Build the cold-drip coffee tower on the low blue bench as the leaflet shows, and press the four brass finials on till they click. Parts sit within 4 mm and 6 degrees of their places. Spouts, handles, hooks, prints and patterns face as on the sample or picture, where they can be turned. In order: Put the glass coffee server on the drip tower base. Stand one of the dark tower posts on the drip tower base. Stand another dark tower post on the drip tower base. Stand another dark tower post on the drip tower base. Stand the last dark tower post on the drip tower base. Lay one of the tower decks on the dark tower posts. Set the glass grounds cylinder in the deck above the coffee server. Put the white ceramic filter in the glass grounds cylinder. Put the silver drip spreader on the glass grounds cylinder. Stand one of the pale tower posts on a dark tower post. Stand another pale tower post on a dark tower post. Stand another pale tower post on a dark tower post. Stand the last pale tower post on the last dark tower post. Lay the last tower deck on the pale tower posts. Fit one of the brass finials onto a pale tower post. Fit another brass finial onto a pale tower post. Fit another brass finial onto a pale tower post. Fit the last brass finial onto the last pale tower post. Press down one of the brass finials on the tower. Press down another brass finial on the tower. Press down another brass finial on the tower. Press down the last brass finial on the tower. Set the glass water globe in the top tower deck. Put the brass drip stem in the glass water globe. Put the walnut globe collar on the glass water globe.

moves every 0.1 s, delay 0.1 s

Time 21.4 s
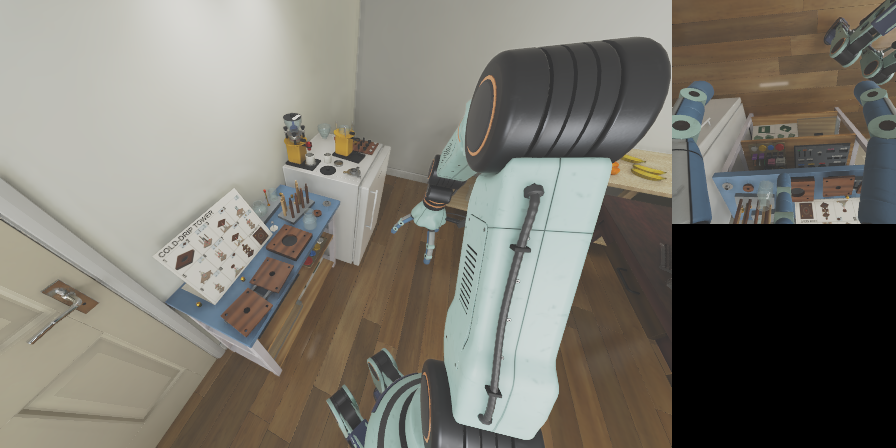C546 R566638366500600500415500448142t500418647i571541647m429541647e545518304

hold
B501499501
B505496505
B510492511
B515487516
B520483520
B524480525
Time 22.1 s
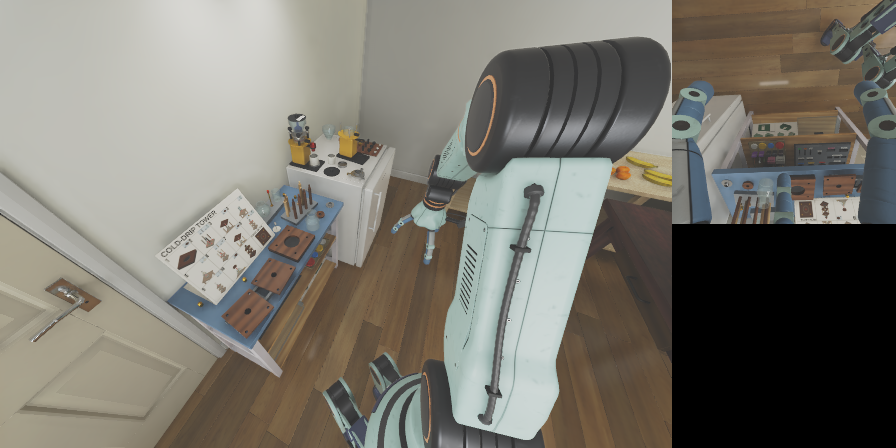C546 R566638366500600500415500448142t500418647i571541647m429541647e545518304

B529476530
B533473534
B536471537
B538470539
B541467543
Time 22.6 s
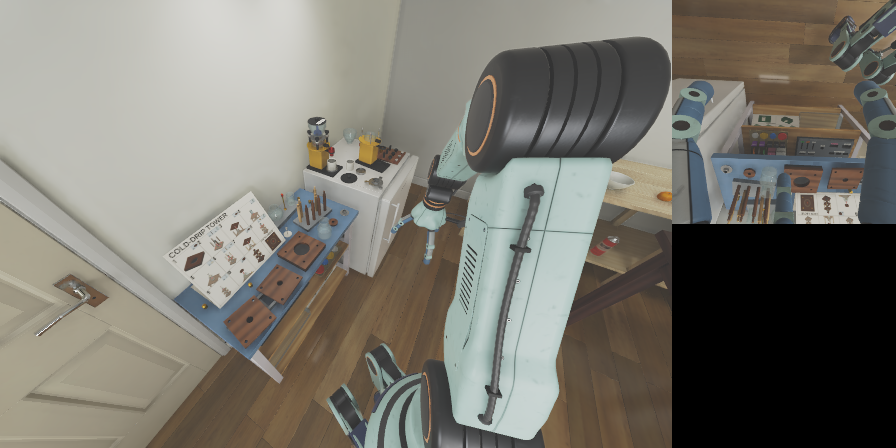C547 R566638366500600500415500448142t500418647i571541647m429541647e545518303

B543465544
B544465544
B545464546
B545464547
B545464547
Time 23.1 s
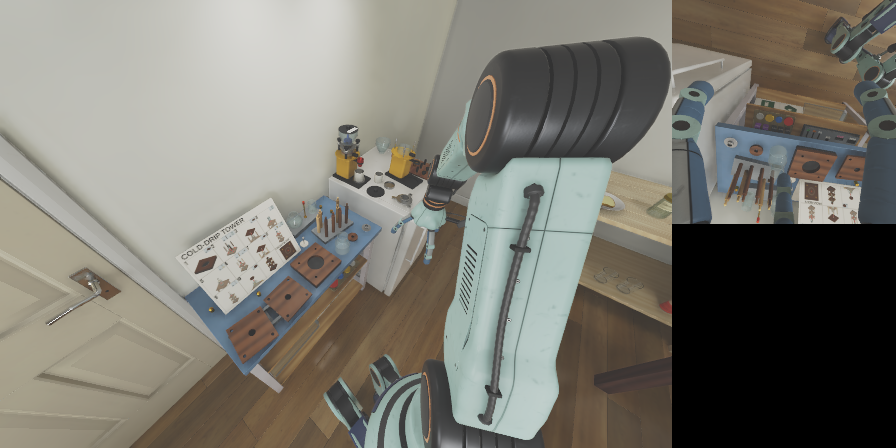C546 R566638366500600500415500448142t500418647i571541647m429541647e545518304

B543466544
B542467543
B540468541
B536471538
B533473534
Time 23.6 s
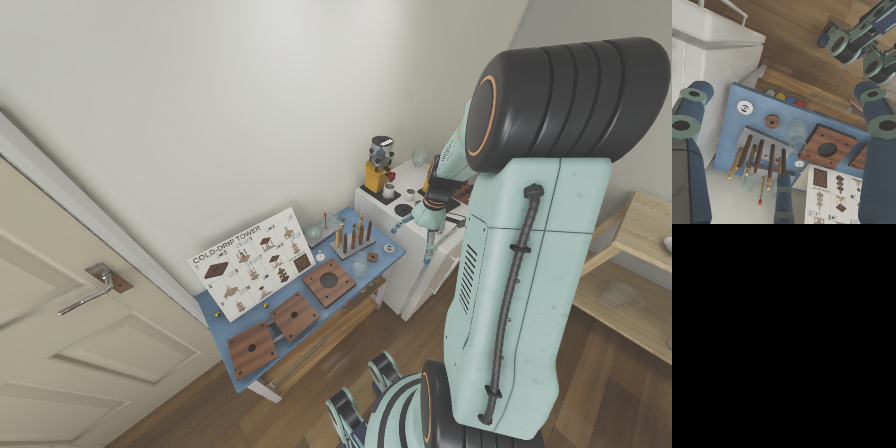C547 R566638366500600500415500448142t500418647i571541647m429541647e545518303

B530476531
B526479527
B521483522
B516486517
B512490512
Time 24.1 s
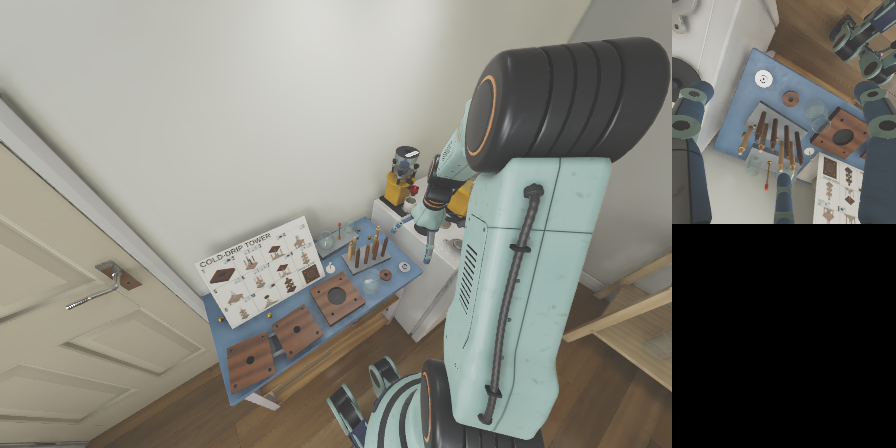C547 R566638366500600500415500448142t500418647i571541647m429541647e545518303

B507494507
hold
hold
R496502497500502500500t500502500i498499500m502499500
R491505496500505500500t500512500i490494500m510494500
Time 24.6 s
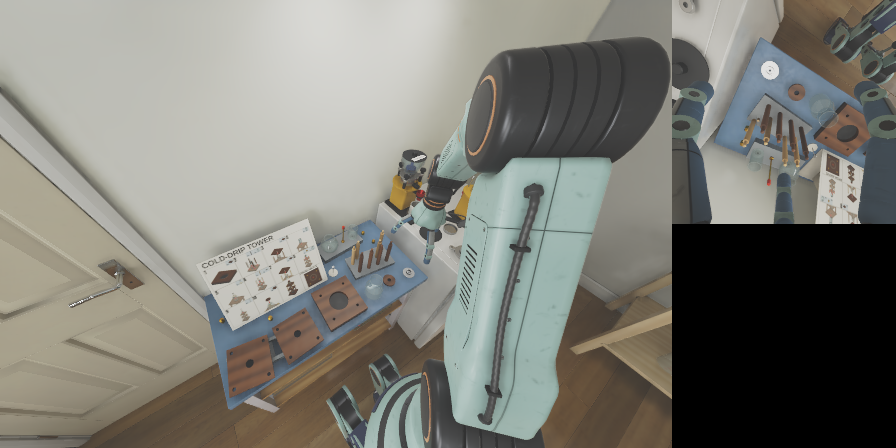C546 R566638366500600500415500448142t500418647i571541647m429541647e545518304

R487507495500507500500i490494500m510494500
R485508493500508500500t500510499i491495499m509495499
R484509492500508500500t500507499i491495499m509495499
R483509492500509500500t500506500i490495500m510495500
R483509492500509500500t500505500i489494500m511494500
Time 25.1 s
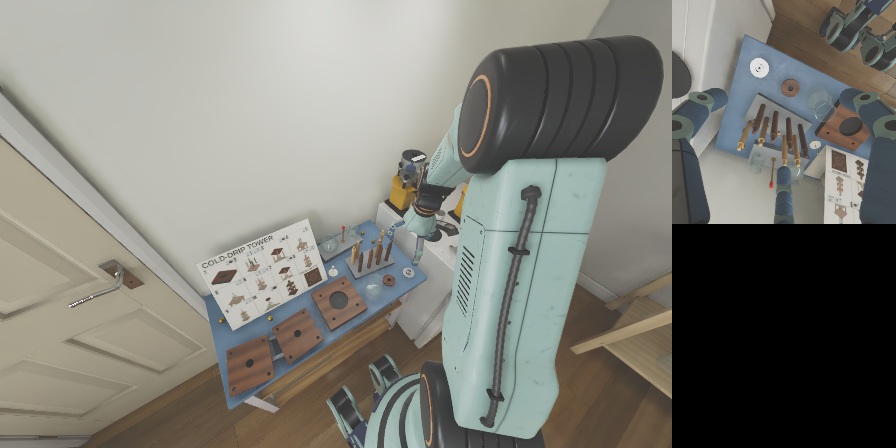C546 R559642363500600500409500459117t500433646i557533647m443533647e542518303

R483509492500509500500t500506500i489494500m511494500
R483509492500509501500t500507500i490494500m510494500
R483509492500509501500t500508500i490494500m510494500
R483509492500509500500t500509500i490494500m510494500
R483510493500509500500t500509500i491495500m509495500
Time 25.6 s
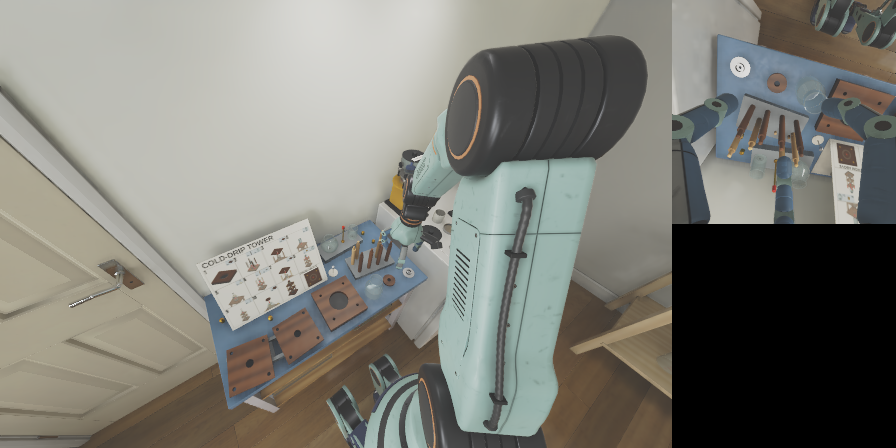C546 R550647358500600500403500475086t500443646i542524647m458524647e539518303

R483510493500509500500t500509500i496497500m504497500
R483511493500510501500t500512500i497498500m503498500
R484512492500510501500t500502500i496497499m504497499
R485512493500509500500t500512498i482490495m518490495
R486513494500508500500t500504499i496498499m504498499
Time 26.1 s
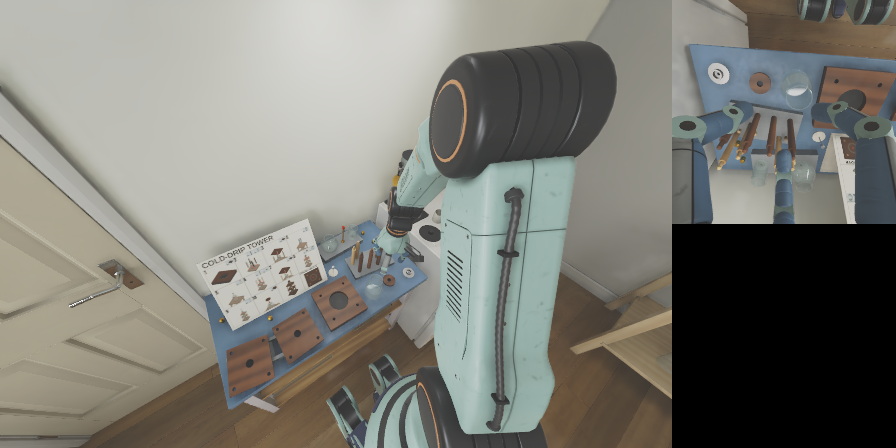C546 R541652354499600500400499493063t500457647i533519646m467519646e536519304

R489513495500508500500t500517496i486492495m514492495
R493511497500506500500t500499501i509505502m491505502
R496509498500504501500
R498505499500503501500
Ri505503501m495503501
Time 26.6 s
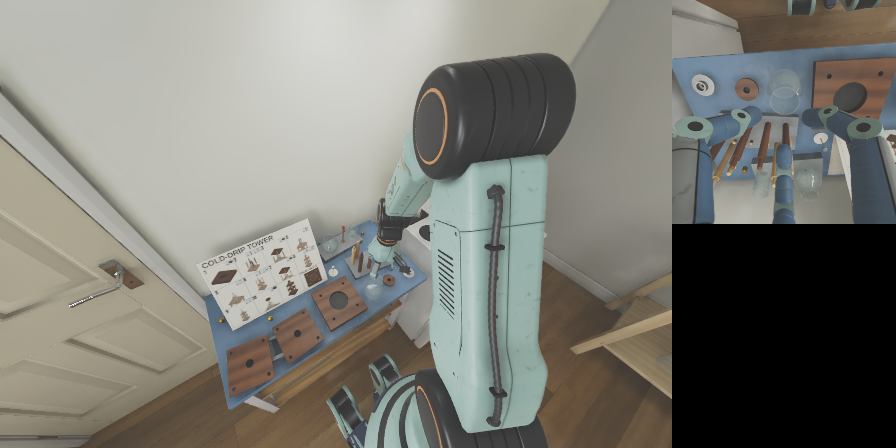C546 R535659352500600500400500506051t500464646i528516645m472516645e534521307

hold
hold
R501511500
R501523500
R500531501
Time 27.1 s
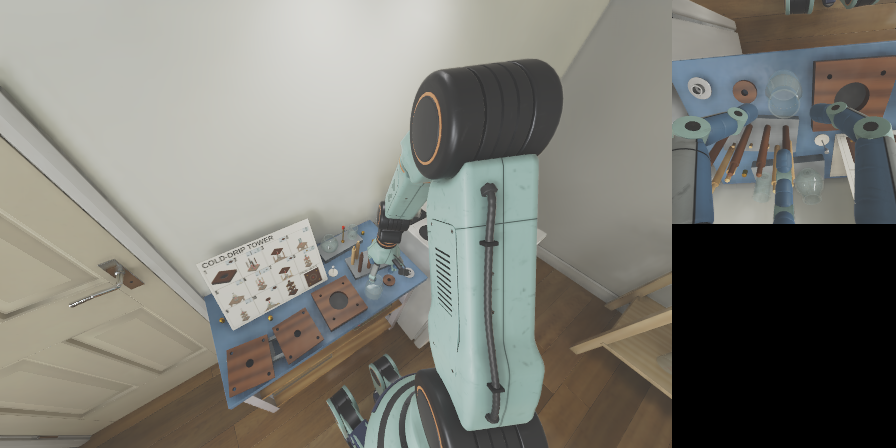C546 R536662352499600500400499507059t500462646i533519646m467519646e534522309

R500533501
R500530500
R500527500
R500521500
R500516500
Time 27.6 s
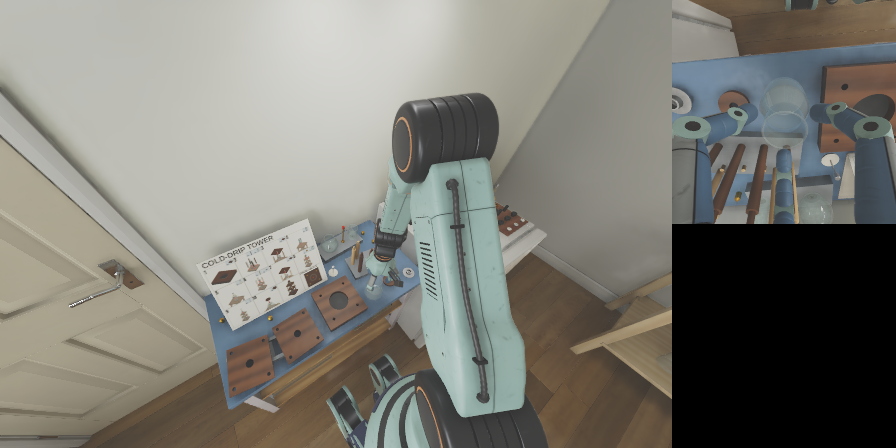C546 R536678352499600500400499507060t500462646i533519646m467519646e533533322

R500508500
hold
hold
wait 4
R499500501
hold
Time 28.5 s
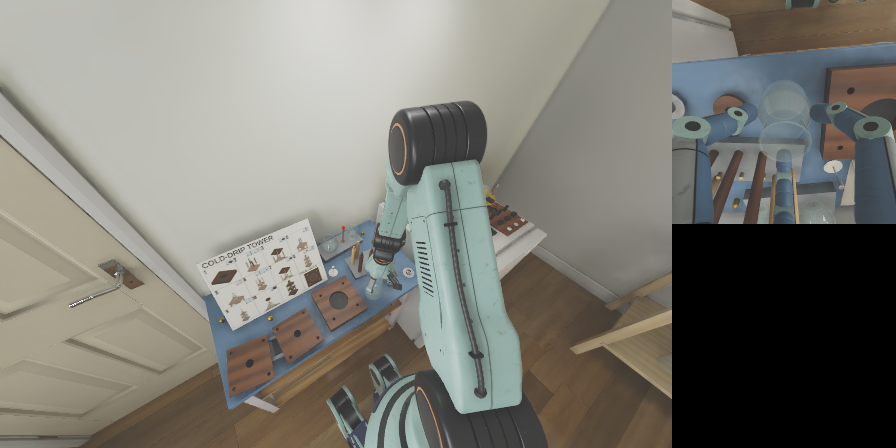C546 R536682352499600500400499507060t500462646i533519646m467519646e532536325

R500500500
hold
Rt500504500i496498500m504498500
hold
Rt500504500
Rt500504500i496498500m504498500
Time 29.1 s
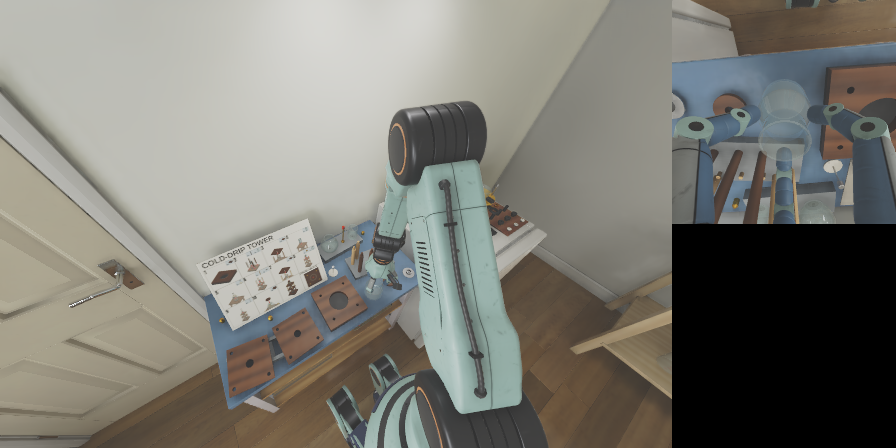C546 R535682352499600500400499507053t500465646i530517646m470517646e532536325

Rt500504500i497498500m503498500
Rt500504500i497498500m503498500
Rt500504500i497498500m503498500
Rt500504500i497498500m503498500
Rt500499500i501500500m503498500
Rt500501500i499500500m500499500
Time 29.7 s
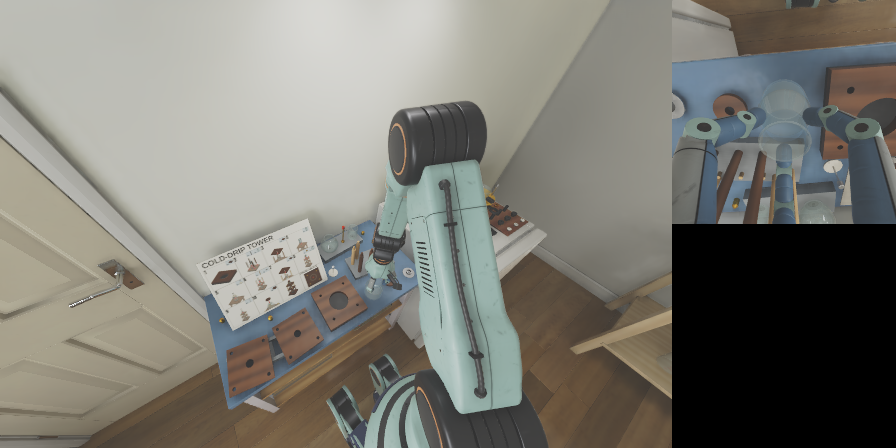C546 R535681352499600500400499507042t500471647i526515646m475514646e532536325

Rt500512496i485491494m514492494
Rt500525489i471483484m528484484
Rt500531483i463478474m537479474
hold
Rm535480475
Rt500528485
